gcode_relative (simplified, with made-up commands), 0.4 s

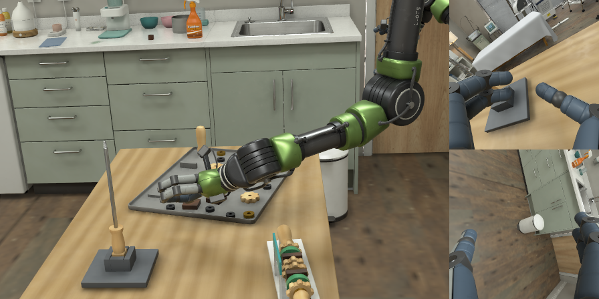R 496 -230 240, 83 -12 -54, 38 -58 72, 126, tips 0 -75 146, 12 74 147, -12 74 147. L 349 719 110, 62 76 -22, 52 -60 -61, 27, tips 0 23 129, 12 -22 131, -12 -22 131. Base. Camera -695 1393 675, 72 -59 -35, -65 -76 -6

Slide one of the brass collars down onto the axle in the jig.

T2 G91 G1 X18.8 Y-26.7 Z-3.2 A5.8 B10.8 C-10.1 S27.5
